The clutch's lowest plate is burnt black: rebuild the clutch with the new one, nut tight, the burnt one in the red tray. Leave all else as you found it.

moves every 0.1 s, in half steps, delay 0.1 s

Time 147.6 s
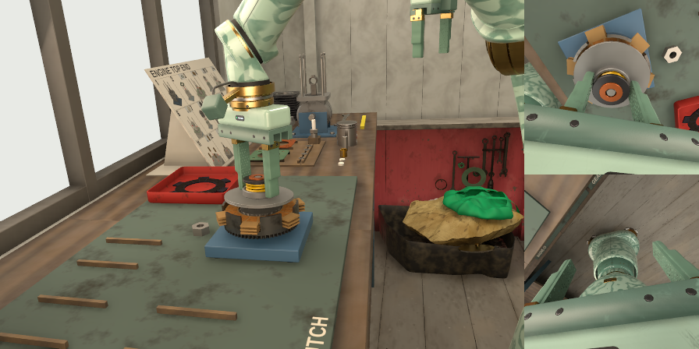C518 R592520503500600500572501569110e653462542 L496559412500600502431499572049e530471357

hold
L502506501
L502514501
L502516499
L502512499
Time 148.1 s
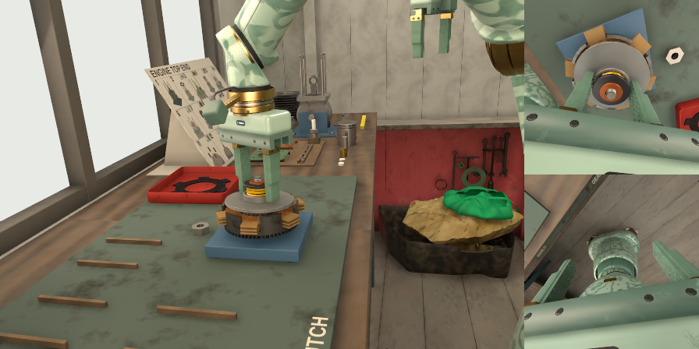C518 R592520503500600500572501569110e653462542 L496562412500600502431499572049e529472357

L502506501
L500502500
hold
hold
hold
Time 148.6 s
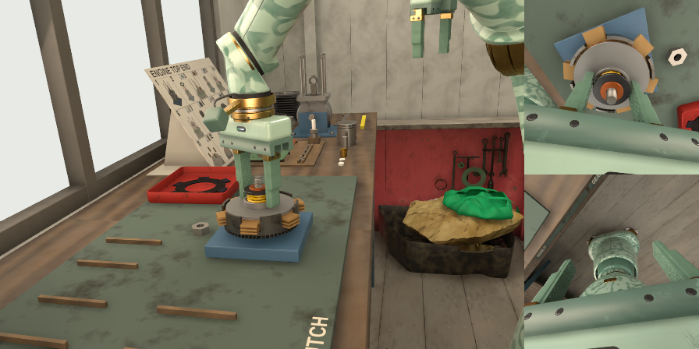C518 R592520503500600500572501569110e653462542 L496563412501600502431499572049e529473357

L501498498499500502510
L502498499500500500509
L502500501
L500500500
L500492500
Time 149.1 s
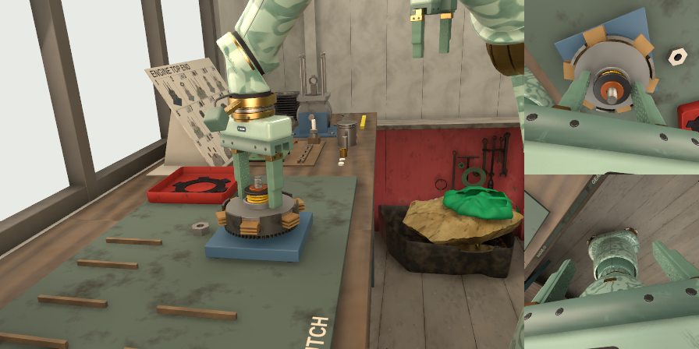C518 R592520503500600500572501569110e653462542 L496563412501600502431499572058e529473357

L500476500
L502468501
L502466499
L501474498e509490497
L500488500e503498497
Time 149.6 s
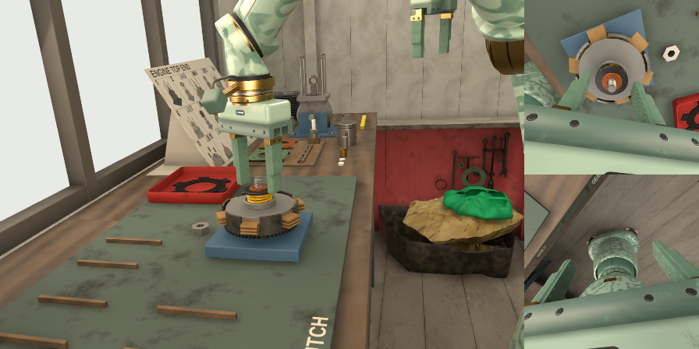C518 R592520503500600500572501569110e653462542 L496556412500600502431499572058e532469357

L500496500e501502498
hold
L502500501500500500460
L502500501500500500460
L501498498500500500474
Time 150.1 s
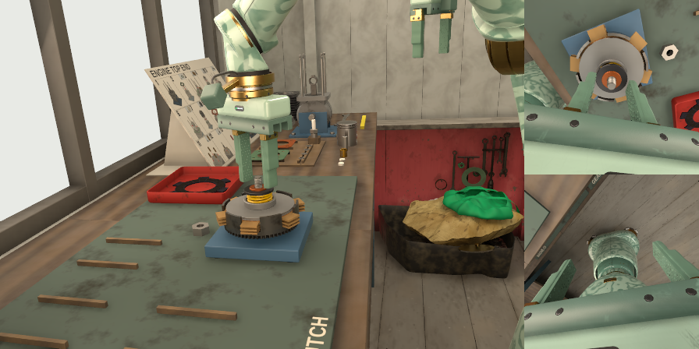C518 R592520503500600500572501569110e653462542 L496556412500600502431499572018e532469357

L501498498
L500502500
L502506501
L502506501
hold
